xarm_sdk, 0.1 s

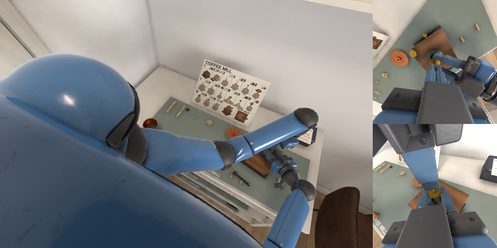R 583 -48 162, 60 65 -47, 73 -68 0, 31. L 587 -43 210, 0 0 -100, -66 -75 0, 5. Base. Camera 82 47 882, 40 37 -84, 67 -74 0
right.set_servo_cartesian([582.8, -47.8, 162.0, -179.6, -61.8, 46.9])
right.set_gripper_position(278)
left.set_servo_cartesian([587.3, -42.5, 209.6, 180.0, 0.3, -41.0])
left.set_gripper_position(47)
base.move(0.0, 0.0, 0.0)

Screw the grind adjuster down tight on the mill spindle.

right.set_servo_cartesian([582.4, -47.7, 162.6, -179.7, -62.0, 47.0])
right.set_gripper_position(184)
left.set_servo_cartesian([587.6, -42.6, 210.2, 180.0, 0.4, -25.5])
left.set_gripper_position(2)
base.move(-0.1, -0.1, 0.0)
